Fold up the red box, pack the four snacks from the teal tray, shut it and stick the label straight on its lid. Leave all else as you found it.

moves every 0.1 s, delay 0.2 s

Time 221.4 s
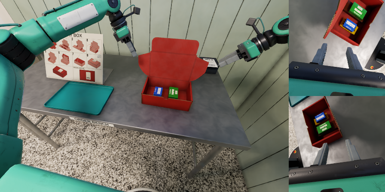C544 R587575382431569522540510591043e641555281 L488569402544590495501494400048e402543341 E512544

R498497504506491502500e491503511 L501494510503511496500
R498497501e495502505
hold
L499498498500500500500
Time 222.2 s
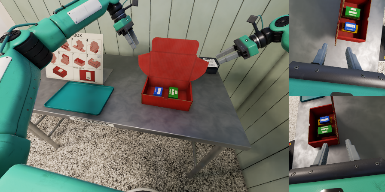C544 R587573385425564517523500597043e638557285 L489565409549586488477500403045e408544343 E512544

hold
hold
R499498498
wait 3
R492505501 L505508498
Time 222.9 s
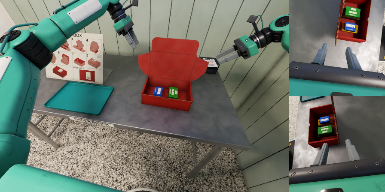C544 R587573385425564517523500597043e638557285 L489565409549586488477500403045e408544343 E512544

R483513503500500500493 L510518496500500500491
R474521505 L516529495
R470524506501500500492 L518533495500500500493e506513504
R473522505 L517530495e507512504
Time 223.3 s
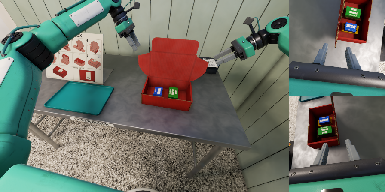C544 R582577386425564517523500597036e637559287 L492570408549586488477500403036e409547344 E512544

R479516503500500500470 L513523495501500500470
R488508501 L507512496
hold
hold
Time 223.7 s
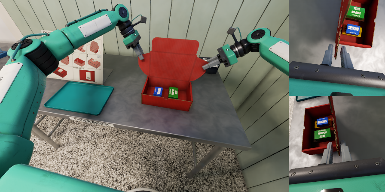C544 R572585389425564518523500597003e635563289 L499582406549587489477500403003e410551345 E512544

hold
hold
R497501499501501500500 L501502499500499500500
R497501498501507500500 L500502497500493500500
R497501496501513500500e512497486 L500502495500486500500
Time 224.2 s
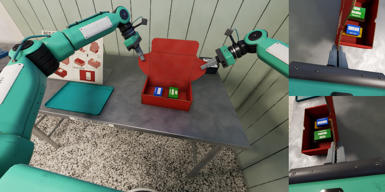C544 R572585389425564518523501597002e635563290 L499582407549587489477500403002e410551345 E512544

R496501495500520499500e516493481 L500502493500480500500
R495501494500525499500e518490476 L501502492500475500500
R494501493500529499500e517485475 L502502490500471500500
R493501493500532499500e512476480 L503502489500468500500
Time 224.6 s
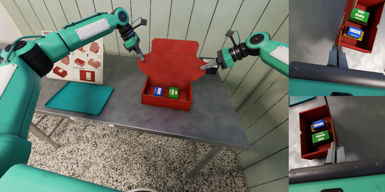C544 R572586388431564534544500590002e642561281 L498582405550587500499500400002e402550342 E512544

R493501494500531499500e506465485 L504501490500468500500
R493501494500529499500 L504501491500470500500
R492501495499528499500e494473502 L505501492499471500500
R492501496499528499500e492493511 L506501492499471500500e507482499
